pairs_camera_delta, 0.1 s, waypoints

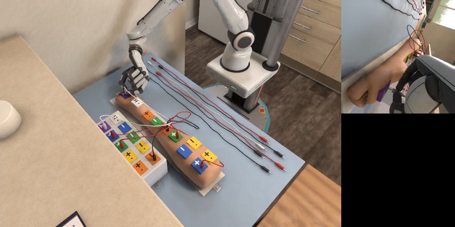R -211 -100 1059, -59 79 -15, 79 53 -32, 0, tips 26 53 155, 26 78 157, 9 64 89, -15 62 80, -32 60 72. Base. Camera 860, -3 -62 -79

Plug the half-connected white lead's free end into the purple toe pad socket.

position x=+0 y=-2 z=-3 rotation rx=-0.7 ry=-0.1 rz=+0.1 grip=+1 thumb thumb_x=+2 thumb_y=+14 thumb_z=-7 index index_x=+2 index_y=-12 index_z=-6 middle middle_x=+0 middle_y=+0 middle_z=-1 ring ring_x=+0 ring_y=+0 ring_z=-1 little little_x=+0 little_y=+0 little_z=-1 | base forward=+0 left=+0 turn_left=+0.0
